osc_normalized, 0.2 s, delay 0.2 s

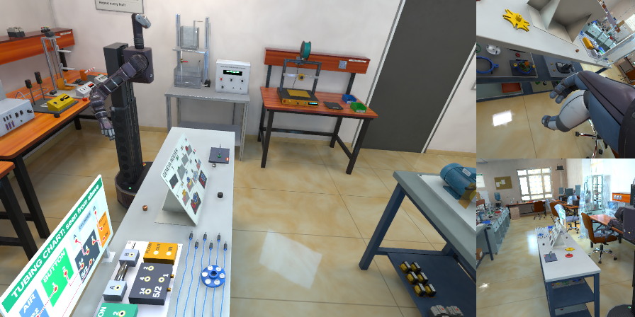R 14 -577 118, 0 0 -100, 65 -76 0, 31, tips 12 17 104, 20 61 105, 5 61 105, -8 34 56, -18 33 50. Base. Camera 673 -1994 868, 6 86 -51, 100 -1 9

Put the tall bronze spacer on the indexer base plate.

[-0.003, -0.003, -0.002, 0.000, 0.000, 0.000, 0.23, 0.000, 0.000, 0.000, 0.000, 0.000, 0.000, 0.000, 0.000, 0.000, 0.000, 0.000, 0.000, 0.000, 0.000, 0.000, -0.124, -0.259, 0.093]
